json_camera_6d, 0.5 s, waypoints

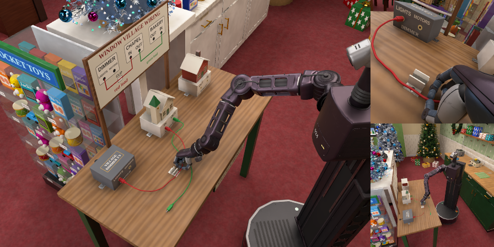R -19 199 1439, -16 86 48, -88 -34 32, 0, tips 15 29 90, 18 41 91, 6 38 53, -8 34 48, -18 34 43. Base. Camera 1189, 0 -68 -73
{"arm": {"position": [-0.019, 0.199, 1.439], "rotation": [-0.439, 0.378, -0.815, -0.885, -0.341, 0.318], "gripper": 0.000, "thumb": [0.015, 0.029, 0.090], "index": [0.018, 0.041, 0.091], "middle": [0.006, 0.038, 0.053], "ring": [-0.008, 0.034, 0.048], "little": [-0.018, 0.034, 0.043]}, "base": [0.000, 0.000, 0.000]}

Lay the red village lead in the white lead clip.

{"arm": {"position": [-0.020, 0.169, 1.415], "rotation": [-0.480, 0.366, -0.797, -0.876, -0.249, 0.413], "gripper": 0.000, "thumb": [0.015, 0.033, 0.089], "index": [0.017, 0.037, 0.089], "middle": [0.006, 0.037, 0.055], "ring": [-0.009, 0.035, 0.049], "little": [-0.018, 0.035, 0.044]}, "base": [0.000, 0.000, 0.000]}
